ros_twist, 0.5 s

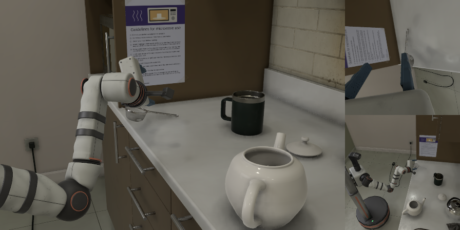R 609 -317 91, 91 8 -41, -35 -42 -84, 88. Camera -305 -762 386, 88 36 -31, 38 -93 -1

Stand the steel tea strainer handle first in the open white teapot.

twist: {linear: {x: 0.018, y: 0.077, z: 0.001}, angular: {x: -0.22, y: 0.70, z: 0.01}}
gripper: {position: 0.088}
